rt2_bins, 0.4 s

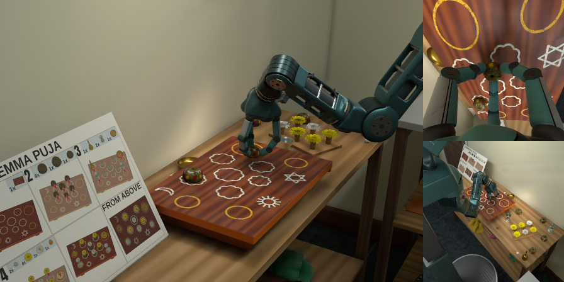R 478 215 114, 12 2 -99, -74 67 -8, 30, tips 0 -24 152, 19 11 152, -20 12 152. Base. Camera -167 1531 763, 46 -79 -40, -86 -51 3

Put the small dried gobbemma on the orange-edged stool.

0 92 174 124 127 128 132 229 128 126 128 130 129 129 125 129 129 128 128 128
